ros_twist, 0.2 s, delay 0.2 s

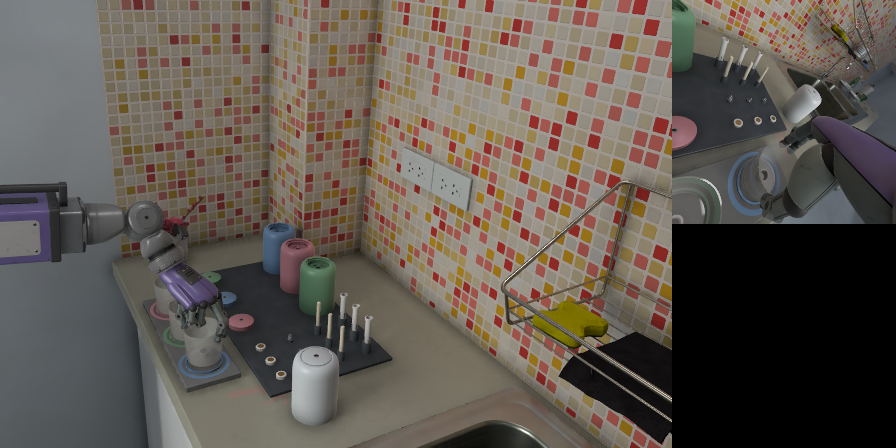R 557 -289 91, 1 0 -100, 28 -96 0, 65, tips 15 6 122, 24 86 123, 7 86 123, -8 28 65, -17 31 57. Base. Camera -36 -1105 746, 70 59 -40, 66 -75 5

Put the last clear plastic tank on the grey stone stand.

twist: {linear: {x: 0.001, y: 0.000, z: -0.019}, angular: {x: 0.00, y: 0.04, z: 0.00}}
gripper: {position: 0.050}
thumb: {thumb_x: 0.000, thumb_y: 0.000, thumb_z: 0.000}
index: {index_x: 0.000, index_y: 0.000, index_z: 0.000}
middle: {middle_x: 0.000, middle_y: 0.000, middle_z: 0.000}
ring: {ring_x: 0.000, ring_y: 0.000, ring_z: 0.000}
little: {little_x: 0.000, little_y: 0.000, little_z: 0.000}
cmd_vel: {linear: {x: 0.000, y: 0.000}, angular: {z: 0.00}}
